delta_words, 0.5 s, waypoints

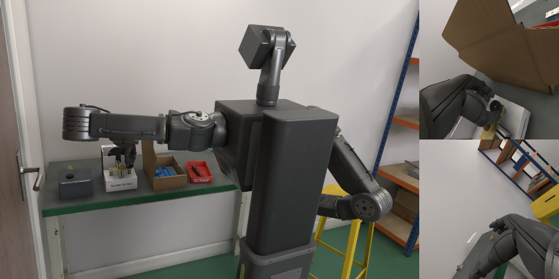R 327 564 1215, -64 -6 76, 77 -4 64, 81, tips 13 -10 103, 18 89 104, 3 90 105, -11 90 102, -24 88 86. L -288 542 1156, 0 100 -1, -15 -1 -99, 27, tips 14 -19 104, 20 -59 106, 6 -59 105, -8 -34 50, -19 -34 46. Base. Camera 653, 3 34 94, 100 -8 0

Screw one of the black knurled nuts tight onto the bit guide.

R away 1 tipaway 0i500500500r500500500 L down 12 away 1 tipaway 1 ccw 23 open 1t499500500i500500500m500500500r500500505l501501503 B500501500
